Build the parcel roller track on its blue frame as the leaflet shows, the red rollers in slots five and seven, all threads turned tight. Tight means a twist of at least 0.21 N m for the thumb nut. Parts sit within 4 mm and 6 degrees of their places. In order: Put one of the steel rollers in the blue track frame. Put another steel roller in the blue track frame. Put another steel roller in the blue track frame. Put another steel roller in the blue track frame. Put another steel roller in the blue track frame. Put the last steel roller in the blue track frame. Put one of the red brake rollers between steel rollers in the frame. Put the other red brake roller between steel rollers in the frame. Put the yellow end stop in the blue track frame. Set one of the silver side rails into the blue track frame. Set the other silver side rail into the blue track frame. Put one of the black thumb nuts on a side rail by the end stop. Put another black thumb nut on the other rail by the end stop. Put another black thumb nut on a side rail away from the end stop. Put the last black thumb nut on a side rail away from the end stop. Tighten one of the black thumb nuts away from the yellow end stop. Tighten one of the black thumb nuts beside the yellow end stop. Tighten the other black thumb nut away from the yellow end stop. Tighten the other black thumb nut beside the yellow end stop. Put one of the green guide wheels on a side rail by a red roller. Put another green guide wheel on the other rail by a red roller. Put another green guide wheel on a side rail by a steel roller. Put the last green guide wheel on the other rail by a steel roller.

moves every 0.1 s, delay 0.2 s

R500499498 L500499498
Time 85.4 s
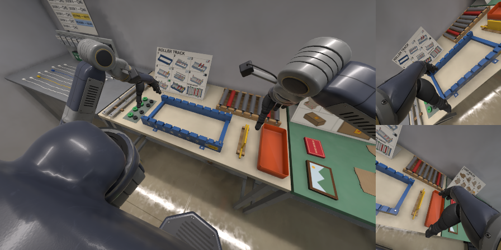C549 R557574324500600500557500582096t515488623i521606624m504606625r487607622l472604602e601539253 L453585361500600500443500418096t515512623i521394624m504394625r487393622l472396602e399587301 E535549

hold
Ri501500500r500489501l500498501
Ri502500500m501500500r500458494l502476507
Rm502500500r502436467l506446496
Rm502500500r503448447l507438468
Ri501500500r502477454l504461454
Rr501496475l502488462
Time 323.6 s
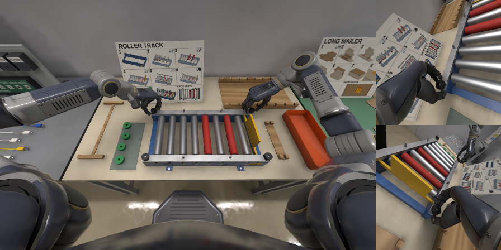C556 R570615349500600500400500491030t515524624i524568626m506570625r490541566l478539560e605579281 L454615348500600500430500429030t515477625i523432626m506431626r490460566l478461559e377550279 E500556

Rt500504500i500494500m500495500 Li500501500m500505500
Rt500505500i500499500m499500500 Lt499495500i500499499m500505500
R500499499500503500500t500501500i499497500m500499500 L499500499500503500500t500494498i499507498m500503498
R500500499500514500500t501513496i498492497m500493497r500500499l501500499 L500500499500514500500t501483494i498514496m500508496r500499498l501499498
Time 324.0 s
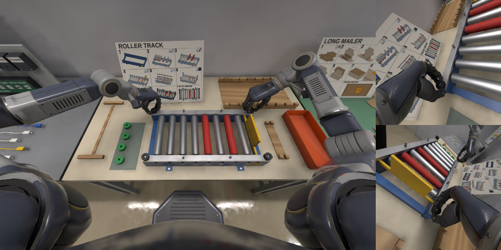C556 R570615348500600500400500491022t515527625i524564626m506566626r490541566l478539560e605579281 L454615348500600500430500429023t516473625i524435626m506435626r490460566l478461559e377550280 E500556

R500500499500526500500t502524492i498485495m500487495r500500497l501500497e508511479 L500500499500526500500t502476491i498517495m500512494r500500497
R500499499500531500500t503523492i498486495 L500499498500531500500m500511496l501499497
R500499500501532500500t506525491i497486495m499487495r500500497 L500499498500533500500t499474491i498517495m500511496r500500497e509521512
R500499500501533500500t509528489i496485495m499485494r500500497l501500497 L501499497500534500500t497472489i497519494m500512495r500500497l500500498
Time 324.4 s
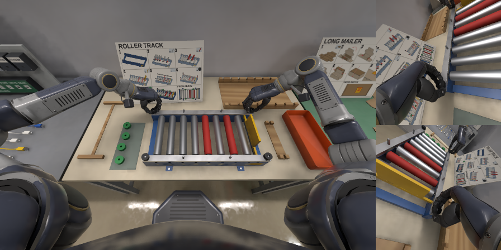C556 R570616348500600499402500517019t512530624i525562626m507565625r490541564l479539558e607582276 L454615349500600500414500450018t519470624i524436626m506438625r490460564l479460557e377555280 E500556

R501499501501534500500t512531487i496484494m499484493e506509477 L501499496500534500500t494469487i497521492m500512494l500500498e516510520
R501499501501534500500t515531487m498483492r500500497 L500500497499533500500t492470487i496522492r500500497l500500498e519505524
R502499501501533499500t518531487r500501497l500500498 L500500498499533501500t491471487i496519492m500513493l500499498
R501499501500533499500t521530487m498482492l500500498 L500499498500534501500t488472488r499499497l500499498
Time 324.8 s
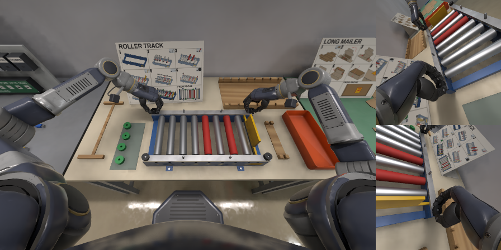C556 R570616348500600499421500562016t504531623i525560625m508565625r490540561l479539555e610587265 L454615349500600501400500497015t524468624i525437626m505439625r491460561l479460555e382562287 E500556

R501498500500534499500 L499499498500534501500e525498524
R502498501501534499500t521531487m500484493r500501498l500501499 L499499498500534501500t483473488i498520492m501511495l500499498
R503498501501532499500 L498499497500532501500t481473488r500499498e526494522
R504498501501521499500t525531486m498481491l500501499 L498499498500520501500t480473487i499521492
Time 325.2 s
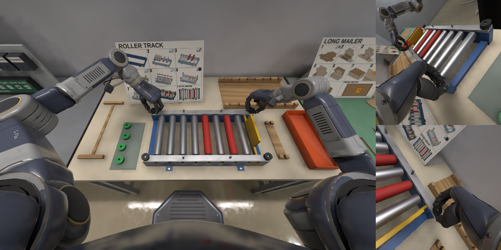C556 R569616348500600499459501591015t504532622i525558625m507565625r490541558l479539553e611589258 L454616349500600501410500544013t529467623i522436626m504440624r490459558l478459553e392563297 E500556

Rt527531486r499501499l500501499 Li499516494m501514494r500499499l500500499
hold
R504498501500503499500 Lt482474488i498513495m501515493r500498499
hold
